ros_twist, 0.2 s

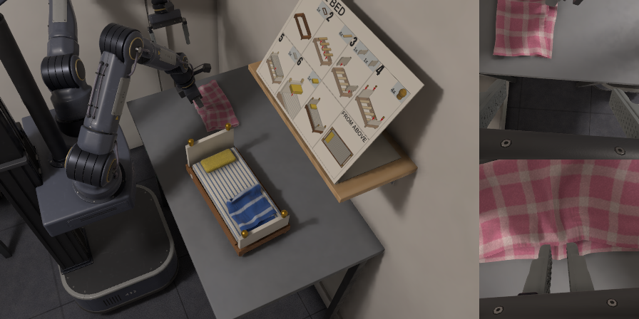R 475 89 807, 31 0 -95, -1 -100 0, 15. L 452 282 935, 0 -47 -88, -100 -1 0, 110. Base. Camera 138 -1022 2019, 25 54 -81, 91 -40 1

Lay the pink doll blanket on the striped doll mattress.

right_twist: {linear: {x: 0.000, y: 0.000, z: 0.000}, angular: {x: 0.00, y: 0.00, z: 0.00}}
right_gripper: {position: 0.015}
left_twist: {linear: {x: 0.000, y: 0.000, z: 0.000}, angular: {x: 0.00, y: 0.00, z: 0.00}}
left_gripper: {position: 0.110}
cmd_vel: {linear: {x: 0.000, y: 0.000}, angular: {z: 0.00}}
